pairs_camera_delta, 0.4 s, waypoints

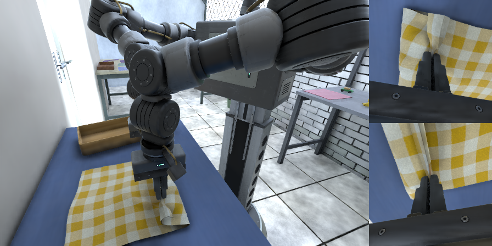R -112 92 601, -1 89 46, -95 13 -27, 2. L -58 170 449, -1 89 46, -95 13 -27, 2. Base. Camera 439, 2 -89 -45

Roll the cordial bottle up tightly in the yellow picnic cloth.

R: position x=-37 y=+32 z=+4 rotation rx=-0.1 ry=+0.0 rz=+0.2 grip=-2 | L: position x=-37 y=+33 z=+4 rotation rx=-0.3 ry=-0.2 rz=+0.2 grip=-2 | base forward=+0 left=+0 turn_left=+0.0
